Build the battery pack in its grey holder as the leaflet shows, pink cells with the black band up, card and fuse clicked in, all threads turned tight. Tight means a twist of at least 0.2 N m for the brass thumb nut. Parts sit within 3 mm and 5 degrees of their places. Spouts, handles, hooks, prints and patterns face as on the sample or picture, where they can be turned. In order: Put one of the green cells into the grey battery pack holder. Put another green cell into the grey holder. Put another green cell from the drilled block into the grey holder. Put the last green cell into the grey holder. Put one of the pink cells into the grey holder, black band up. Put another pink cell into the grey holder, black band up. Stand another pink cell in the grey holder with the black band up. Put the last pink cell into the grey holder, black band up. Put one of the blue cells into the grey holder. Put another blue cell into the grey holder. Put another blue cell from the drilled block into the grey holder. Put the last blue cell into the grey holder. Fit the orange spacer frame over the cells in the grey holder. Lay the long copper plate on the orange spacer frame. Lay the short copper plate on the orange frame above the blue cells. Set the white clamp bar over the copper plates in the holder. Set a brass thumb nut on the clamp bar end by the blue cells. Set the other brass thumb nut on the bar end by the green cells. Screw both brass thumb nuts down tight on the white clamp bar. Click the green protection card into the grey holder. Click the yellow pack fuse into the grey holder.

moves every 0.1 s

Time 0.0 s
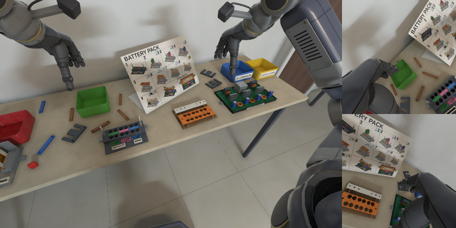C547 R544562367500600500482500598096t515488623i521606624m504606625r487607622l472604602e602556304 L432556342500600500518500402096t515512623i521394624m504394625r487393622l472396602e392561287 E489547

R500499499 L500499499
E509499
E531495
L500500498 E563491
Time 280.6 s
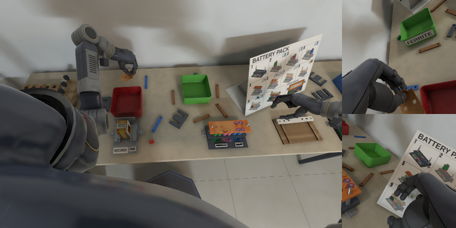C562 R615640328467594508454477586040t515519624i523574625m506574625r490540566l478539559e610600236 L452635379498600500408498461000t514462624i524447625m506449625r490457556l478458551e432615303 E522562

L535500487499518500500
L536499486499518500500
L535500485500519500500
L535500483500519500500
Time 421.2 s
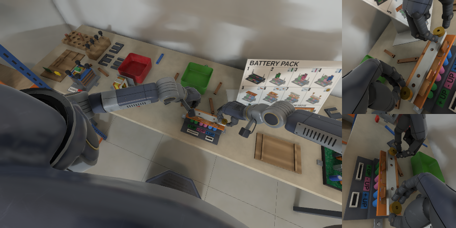C562 R559651322501600500433500575024t515524624i524561625m506564625r490540566l478539560e621562251 L522650340501600501419502441000t510446616i524438626m507437625r490460566l479461560e422603312 E522562

R499499498500497501500i500495500m500495500 Lt505516509i500506500m500505500
R499500498i500495500m500495500 L499505493t505515508i500507499m500506499
R499500498500503500500t500501500i500499499m500499499 L498505493498503501500t506514507i500501499m500507499
R499500498500510499500t501510498i499496498m500496498r500500498l501500499 L498506493498510501500t506512507
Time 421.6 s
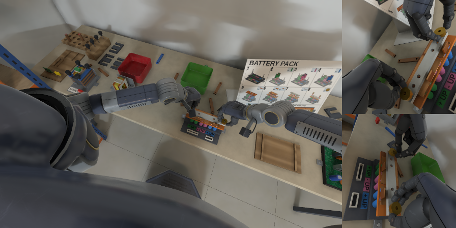C562 R558651322500600500436500577021t515524624i524559625m506561625r490540566l478539560e621562252 L521650340501600501418502442000t509446617i524440626m507439627r490460566l479461560e422604311 E522562

R499500497499517499500t502521494i498491496m500492495r500500497l501500497 L498506493498518501500m499508499
R499500497500523500500t503529490i497486494m499487493 L499507492498524501500m499509499
R499500498500527501500t504523493i497488496m499488495r500500497l501500497 L499507492499527501500t506511506m499510498
R500499499501529500500t506524492i497488495m499487494r500500497l501500497 L499507493499529501500t508508504i499504499m500507496
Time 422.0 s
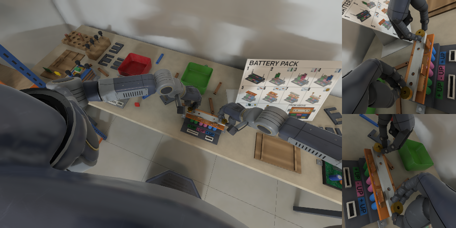C562 R558651322500600499466501594016t509528623i523557624m506562625r490540563l479539557e621572246 L522650340501600502403502475000t507448620i524438626m506441628r490460566l479461560e419594318 E522562

R501499499501530499500t510525492m500486494 L498507493498529502500t509497499i498510497m499511493r500500498l500500498
R502499499500527500500t512528490i498486495m499482492r500500497l500500498 L498507493498526501500t510486493i497515494m499516490r500500497l500500497
R503499500500522500500t506520494i498490497m499486495 L499506493498522501500t511484492i497517494m498518490r500500498l501500498
R503499499500513499500t500506498i499498499m499495498r500501500l501500500 L498506492499514501500t509494497i499512496m499511493
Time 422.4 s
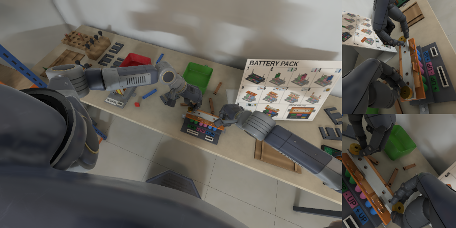C562 R557651322499600500501500600014t513530623i524554624m506563626r490540560l479539554e615590241 L522650339501600501400501510000t508446619i522440625m503442627r490460564l479461557e422587324 E522562

Rt497498500i500503500m501501500r500500502l500500501 Lt507514504i501500499m500499497r500500501l500500501
Rt498497500i500504500m500502500 Lt506527505i501492500m504490498r500500502l500500502
R503499499t498496500i500504500m500502499l500500501 L496504495t506531506i500490500m502490499
Rt499496500i500504500m500503499 Lt507536508
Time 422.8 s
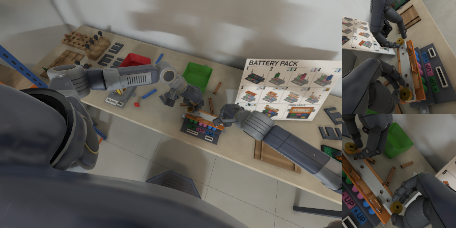C562 R558651322500600500503500600022t511526623i524561625m506565625r490540562l479539555e614591241 L523650339502600501401502512006t506453617i524432625m506433625r490460566l479461559e421587324 E522562

Rt502496500i500509500m500504499r500500502l500500502 Lt510537507i500497500
Rt503499501i499510500m500503500 Lt513538507m500499500
Rt503500501i499509500r500500502 Lt516540506
Rt502501501i500503501r500500502l500500502 Lt518542506
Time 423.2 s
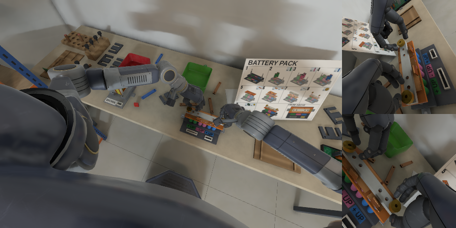C562 R558651322500600500503500600031t513524624i523571625m506569625r490540564l479539557e613591241 L523650339502600501401502512015t507461619i524431625m507431625r490460566l479461559e421587325 E522562

R496499498501498500500t502500500r500500502 L488506495498497502500t521544505
R496499498501488500500i500498500 L487507495498487502500t523545504
R496499499500476499500t501500500r500500501l500500501e514467507 L489508495499476502500t524537500
R498499499499469499500e517451515 L498501499500469500500t498490500
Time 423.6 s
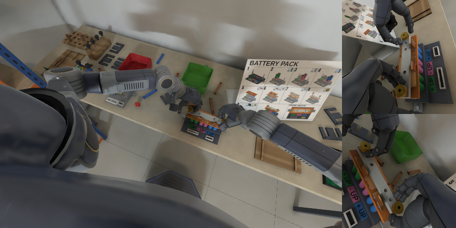C562 R558651322501600500478500598030t515524624i523569625m506569625r491540565l478539559e619585242 L521652339500600500401500488059t530505623i524431625m507431625r490460566l479461559e421588324 E522562

R501500499499467500500 L501500500500467500500t490475501
R502500500500469501500t500504500i500496500m500496500 L502500500500468500500t486494501i500504500m500505500
R502499501500475501500t500505500e499452527 L501499501500473500500t492498499
R501499501500479501500m500496500e497476516 L500499500500478500500t496496499i500504500m500505500
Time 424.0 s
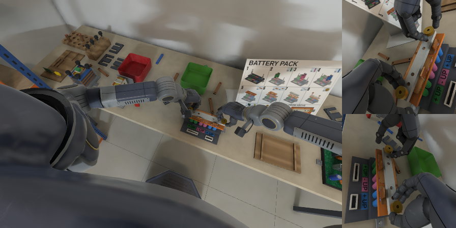C562 R559651322501600499440501580024t515527624i523566625m506566625r491540566l478539559e621562252 L521652338500600499415500447041t516491624i524434625m507435625r490460566l479461559e420599316 E522562

R499499500501486500500t500504500i500496500m500496500 L499499499500485500500t499494500i500504500m500505500
R498499499501494500500t500499500i500496500m500496500 L499499499t500493500i500504500m500505500
R498499498i500496500m500496500 Lt500494500i500504500m500505500
Ri500496500m500501500 Lt500493500i500504500m500500499
